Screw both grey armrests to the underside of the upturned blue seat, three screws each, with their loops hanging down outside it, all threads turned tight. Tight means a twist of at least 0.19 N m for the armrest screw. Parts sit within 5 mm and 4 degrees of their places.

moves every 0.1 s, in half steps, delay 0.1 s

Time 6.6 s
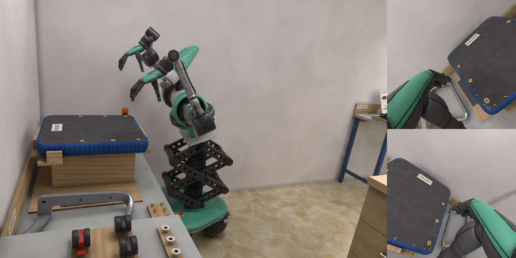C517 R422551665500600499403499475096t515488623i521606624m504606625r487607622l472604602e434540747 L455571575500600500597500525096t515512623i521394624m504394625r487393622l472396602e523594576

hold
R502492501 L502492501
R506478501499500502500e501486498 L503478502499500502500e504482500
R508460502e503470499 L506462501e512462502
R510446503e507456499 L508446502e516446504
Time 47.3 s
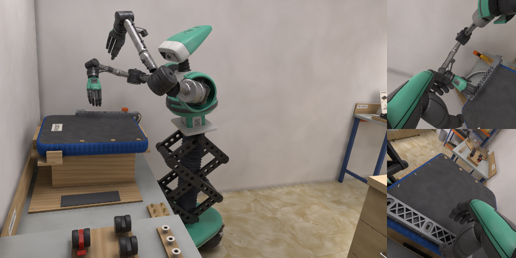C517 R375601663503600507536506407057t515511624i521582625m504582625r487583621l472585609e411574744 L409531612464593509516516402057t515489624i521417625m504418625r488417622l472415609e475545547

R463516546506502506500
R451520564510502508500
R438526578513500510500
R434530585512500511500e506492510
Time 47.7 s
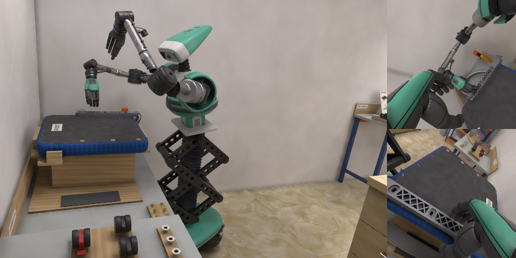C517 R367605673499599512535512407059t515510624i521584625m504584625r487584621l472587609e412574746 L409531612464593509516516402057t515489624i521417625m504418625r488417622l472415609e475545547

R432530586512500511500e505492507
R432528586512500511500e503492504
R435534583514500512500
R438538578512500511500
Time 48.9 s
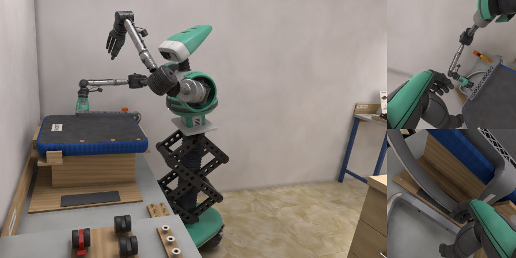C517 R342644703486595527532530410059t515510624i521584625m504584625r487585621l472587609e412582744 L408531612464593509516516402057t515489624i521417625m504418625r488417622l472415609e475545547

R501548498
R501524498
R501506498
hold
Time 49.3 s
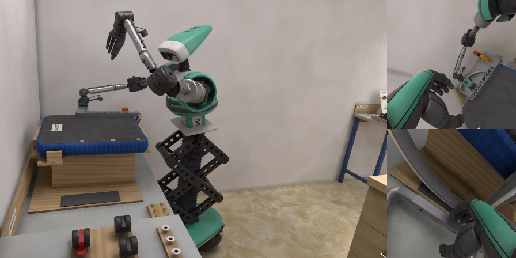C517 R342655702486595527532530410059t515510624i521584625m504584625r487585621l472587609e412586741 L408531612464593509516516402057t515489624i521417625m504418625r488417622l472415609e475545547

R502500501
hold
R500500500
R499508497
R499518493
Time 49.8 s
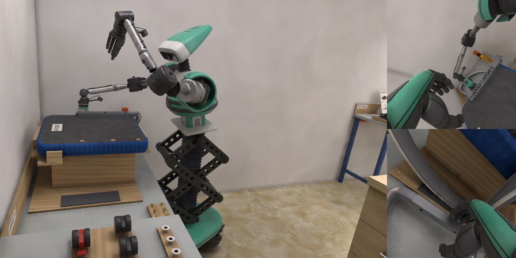C517 R342656702486595527532530410059t515510624i521584625m504584625r487585621l472587609e412586742 L409531612464593509516516402057t515489624i521417625m504418625r488417622l472415609e475545547

R501536489
R502552485
R502562485
R500572491m499503503
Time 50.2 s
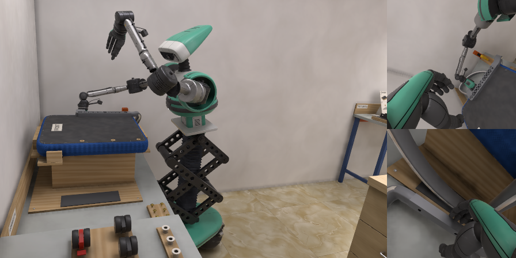C517 R343662699486596526532529410057t515510624i521584625m505580622r487585621l472587609e412590737 L409531612464593509516516402057t515489624i521417625m504418625r488417622l472415609e475545547

R499582502m499506505
R499584506m499508505
R501568507m500506503
R499536497t500504501i500497500m500497500r500497500l500496500
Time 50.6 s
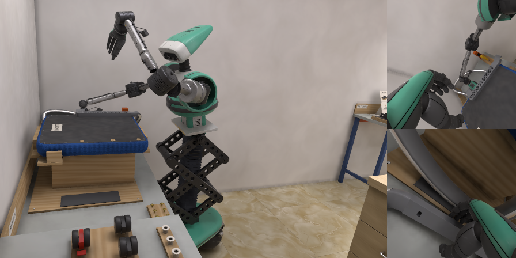C517 R343677698486596526532529410060t515510624i521584625m504586626r487585621l472587609e411595730 L408532612464593509516516402057t515489624i521417625m504418625r488417622l472415609e475545547

R504516497t500506500i500495500m500495499r500495500l500494500
R505510498t500502500i500495500m500495499r500495500l500494500
Ri500495500m500495500r500495500l500494500
R498502499i500495500m500495500r500495500l500494500
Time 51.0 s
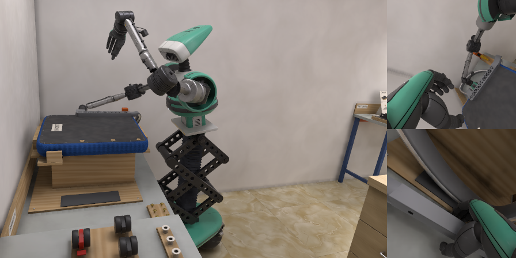C517 R343680698486595527532530410052t515513624i521580625m504582625r487580621l472581609e411596729 L409531612464593509516516402057t515489624i521417625m504418625r488417622l472415609e475545547

Ri500495500m500495500r500495500l500494500
Ri500495500m500495500r500495500l500494500
Ri500495500m500495500r500495500l500494500
Ri500495500m500495500r500495500l500494500
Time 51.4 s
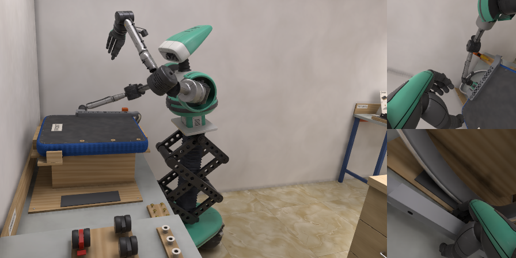C517 R343680698486595527532530410048t515511624i521573625m504575625r487574622l472573609e411596728 L409531612464593509516516402057t515489624i521417625m504418625r488417622l472415609e475545547

Ri500495500m500495500r500495500l500495500
Ri500495500m500495500r500495500l500495500
Ri500495500m500495500r500495500l500495500
Ri500495500m500495500r500495500l500495500
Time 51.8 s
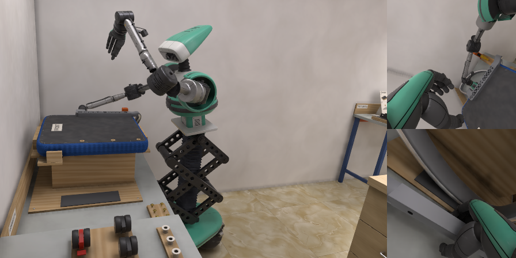C517 R343680697486595527532530410042t515511624i521567625m504569625r487568621l472567609e411596728 L409531612464593509516516402057t515489624i521417625m504418625r488417622l472415609e475545547

Ri500495500m500495500r500495500l501495500
Ri500495500m500495500r500495500l501495500
Ri500495500m500495500r500495500l500495500
Ri500495500m500495500r500495500l500495500
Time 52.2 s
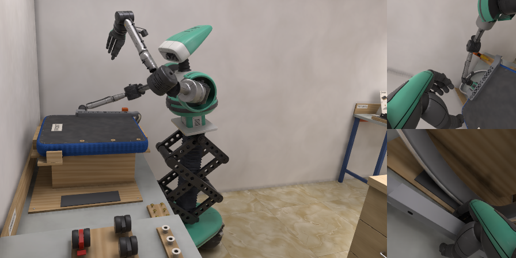C517 R343680697486595527532530410036t515511624i521561625m504563625r487562622l473560609e411596728 L409531612464593509516516402057t515489624i521417625m504418625r488417622l472415609e475545547

Ri500495500m500495500r500495500l500495500
Ri500494500m500495500r500495500l500496500
Ri500494500m500494500r500495500
Rm500494500r500495500
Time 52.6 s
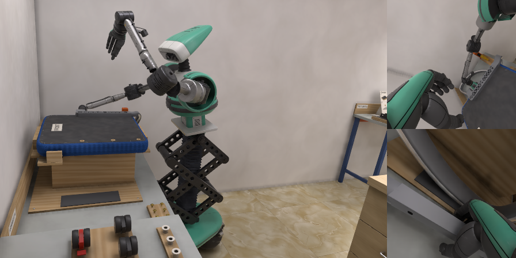C517 R343680697486595527532530410029t515511624i521554626m504556626r487555622l472554609e411596728 L409531612464593509516516402057t515489624i521417625m504418625r488417622l472415609e475545547

Rt500510500i500498499m500499499r500494500l500497500
Rt500514500i500497498m500500499r500496500
Rt501515499i500497498m500499499r500497500l500497500
Rt500510499i500496499m500497499r500498500l500498500
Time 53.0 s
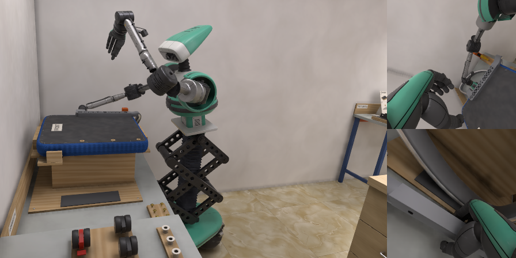C517 R343680698486595527532530410016t515521624i521550624m504553625r487549622l472551609e411596728 L409531612464593509516516402057t515489624i521417625m504418625r488417622l472415609e475545547

Rt500507500i500496500m500496500
Rt500504500i500496500
R500498500t500506499i500495498m500496500 Lt500501500i500498500m500497500r500498500l501499500
R499488502t500508499m501496500 L497498496504500500500
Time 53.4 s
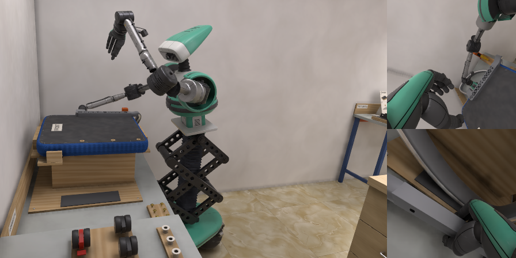C517 R343680698486595527532530410006t515527624i521547625m504549625r487547622l472550609e411596728 L409531612464593509516516402057t515489624i521417625m504418625r488417622l472415609e475545547

R499472502t501508498i499495498m501496499l501499500 L493496492512500500500m500498500l500499500
R498446503t501508498l501498499e499472534 L485494485522500498500t500501500l500499500
R496422507t501508498i499494497e501460544 L481494480529500498500
R497404510i499489495 L477492476536500497500
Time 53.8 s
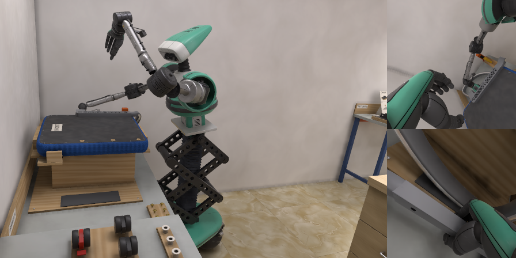C517 R342673698486596526532529410001t516531622i521549625m505545624r487547622l472551610e411592734 L406531610465592519516526405060t515490624i521416625m504416625r488415622l473413609e475549545

R499396511501500503500t500507499i498487494m500499499 L475490475538502498500
R501384510502494505500 L473490474540502497500
R508384511500488509500t500510498m500499499l501497499 L473490474540500497500
R512382511499482513500t500512498i500485494m500499500l502497499 L473492474540500497500e503534495
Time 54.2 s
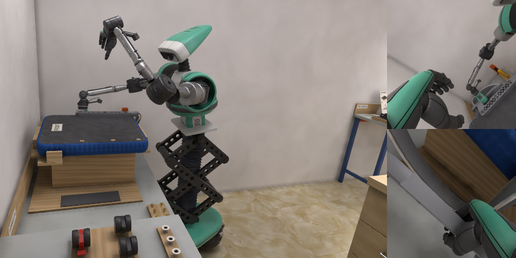C517 R342652700484596524534529410002t516530622i519550625m505544623r487547622l472551610e413584744 L401529606466584543516550415060t515490624i521416625m504416625r488415622l473413609e475557544

R518382512498478515500 L475492475540502497500
R521380512497476517500t499514497m500499499 L475492475540502497500
R522384510498474515500i503480492m500498499 L475492475539500496500
R519384506497476514500t499516496i503479491l501498499 L474492476538500498500
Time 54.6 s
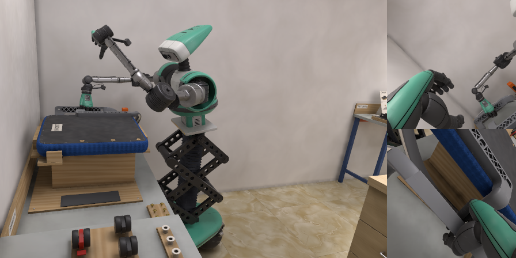C517 R345632702473595519543529415004t516530622i516554626m505544623r487547622l472551610e417578752 L396527602467571563516570430060t515490624i521416625m504416625r488415622l473413609e475563544

R521382500494482510500e512464523 L475492479536500497500
R523384488493488505500t499516496l500496499e506466515 L482494483529502498500e485538515
R523386479492494502500 L489496487521500500500e486532513
R523388471489498499500t500516496i498483493m500499499l500494498 L495498493512500500500
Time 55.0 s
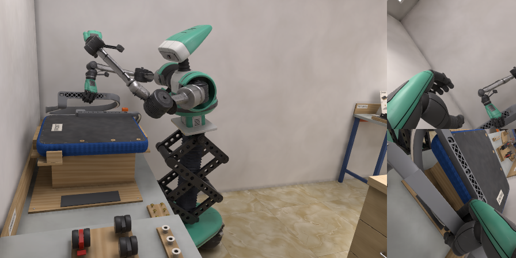C517 R350606702466594508553526420000t516533621i521548624m505542622r487547622l473553610e419570757 L390525598469552579518585451060t515490624i521416625m504416625r488415622l473413609e472572546

R524386470489500499500
R525388468489500499500t500517496i497480491m500498499l500494498
R526388466489500499500
R528396463490500497500t499518495i497475488
